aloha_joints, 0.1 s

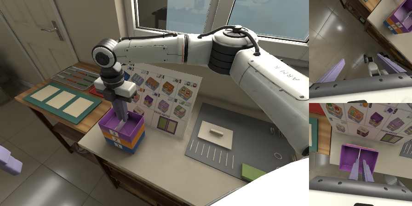R joints 94 16 -98 76 96 -84 105, 520 -62 165, -1 0 -100, -72 -69 0, 13. L joints -29 130 41 121 -58 77 -129, 362 251 295, 0 0 -100, 0 -100 0, 128. Torso joints 391. Base. Head -24 44. Camera 145 -33 584, 66 -29 -70, -41 -91 0
[-0.502, 2.272, 0.713, 2.118, -1.005, 1.338, -2.248, 1.00, 1.635, 0.288, -1.707, 1.334, 1.667, -1.470, 1.841, 0.10, 0.391, 0.000, 0.000, 0.000, -0.418, 0.769]

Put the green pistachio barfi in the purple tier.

[-0.504, 2.274, 0.713, 2.119, -1.007, 1.335, -2.247, 1.00, 1.662, 0.404, -1.686, 1.469, 1.711, -1.509, 1.737, 0.10, 0.392, 0.000, 0.000, 0.000, -0.416, 0.768]
